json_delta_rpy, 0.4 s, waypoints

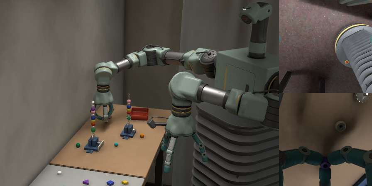R 403 -559 33, 0 0 -100, -71 70 0, 11, tips 0 -13 131, 11 6 131, -13 6 131. L 495 170 202, 0 0 -100, 0 -100 0, 142, tips 0 82 147, 71 -41 147, -71 -41 147. Base. Camera 1225 1135 844, -49 -81 -34, -86 51 2

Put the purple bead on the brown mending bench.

{"right": {"position": {"x": -0.5, "y": 0.0, "z": -34.1}, "rotation": {"roll": -0.2, "pitch": -0.3, "yaw": 0.0}, "grip": 0.00, "thumb": {"thumb_x": 0.0, "thumb_y": 10.4, "thumb_z": -6.9}, "index": {"index_x": -15.8, "index_y": -8.5, "index_z": -12.7}, "middle": {"middle_x": 15.3, "middle_y": -8.4, "middle_z": -11.8}}, "left": {"position": {"x": 0.0, "y": 0.2, "z": 0.0}, "rotation": {"roll": -0.1, "pitch": 0.0, "yaw": 0.0}}, "base": {"forward": 0.1, "left": 0.2, "turn_left": 0.0}}
